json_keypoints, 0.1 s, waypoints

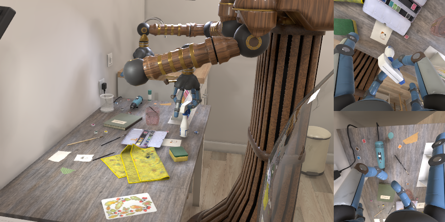R 561 -661 214, 0 0 -100, -55 84 0, 21, tips 0 -20 163, 144 0 160, 0 20 163, -146 0 157. L 297 -182 167, 0 0 -100, 91 -41 0, 19, tips 0 22 163, 116 0 177, 0 -17 163, -116 0 177. Base. Camera 342 1567 749, 3 -95 -33, -100 -4 3
{"right": {"points": [561.2, -660.7, 334.1, 571.8, -677.5, 214.0, 549.7, -643.5, 214.2], "thumb": [0.0, -20.2, 162.6], "index": [143.5, 0.0, 159.8], "middle": [-0.1, 20.0, 162.8], "ring": [-145.9, 0.0, 157.5]}, "left": {"points": [297.6, -181.2, 287.2, 315.2, -189.9, 167.1, 279.4, -173.6, 167.2], "thumb": [0.0, 21.8, 162.8], "index": [115.9, 0.0, 177.0], "middle": [0.2, -17.0, 163.3], "ring": [-115.6, 0.0, 177.1]}, "base": [0.0, 0.0, 0.000]}

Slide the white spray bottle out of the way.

{"right": {"points": [561.1, -660.9, 334.0, 571.8, -677.1, 214.0, 549.7, -644.0, 214.1], "thumb": [0.0, -19.9, 161.9], "index": [147.4, 0.0, 155.9], "middle": [-0.1, 19.8, 162.4], "ring": [-146.4, 0.0, 157.5]}, "left": {"points": [289.3, -137.0, 288.2, 299.7, -141.8, 168.2, 277.7, -131.8, 168.3], "thumb": [0.0, 16.5, 159.7], "index": [115.5, 0.0, 177.2], "middle": [0.3, -9.7, 157.4], "ring": [-115.5, 0.0, 177.2]}, "base": [0.0, 0.1, 0.000]}
